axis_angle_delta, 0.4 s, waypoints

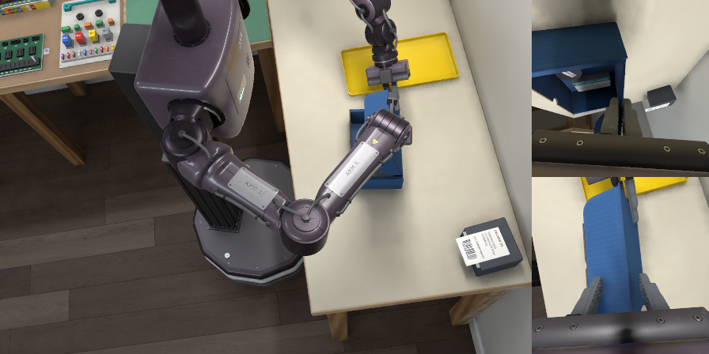R 478 -2 210, -5 42 -91, 99 11 0, 52. L 492 133 134, 27 -68 -68, 95 10 28, 6. Base. Camera 466 -683 1561, -19 36 -91, 98 17 -14

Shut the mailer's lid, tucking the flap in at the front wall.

right position: -4.0 -0.5 -2.5; rotation: -0.15 -0.99 0.03 0.7; gripper: 5.2
left position: -1.8 -0.3 -1.0; rotation: 0.09 -1.00 0.02 19.1; gripper: 0.0
base: 0.0 0.0 0.0
